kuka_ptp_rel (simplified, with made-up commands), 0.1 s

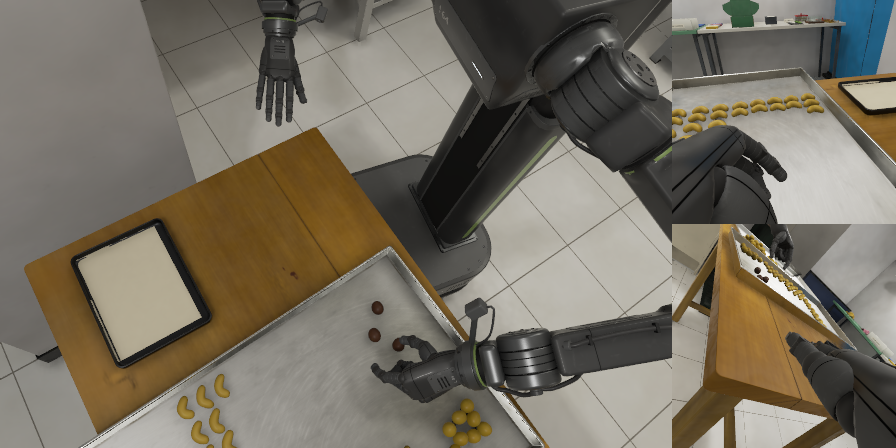R joints 44 72 -77 127 78 -26 -24, 365 -143 816, 8 21 -97, 35 91 23, 25, tips 47 87 63, 22 121 81, 4 128 85, -15 122 82, -34 103 72. L joints -66 64 43 121 80 -26 38, 382 383 856, 20 -58 -79, -94 -34 2, 32, tips 13 -9 104, 12 -70 105, 6 -37 62, -8 -34 55, -18 -33 50. Torso joints 683. Base. Camera 581 437 1610, -24 -34 -91, -92 37 11

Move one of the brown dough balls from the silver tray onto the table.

R: GRIP(25.2)
L: PTP_REL {A1 -0.06, A2 -0.09, A3 -0.07, A4 -0.01, A5 0.06, A6 0.09, A7 -0.18}
L: GRIP(30.4)
L: SET_thumb({thumb_x -0.1, thumb_y -2.0, thumb_z 0.0})
L: SET_index({index_x -0.1, index_y 2.2, index_z -0.2})
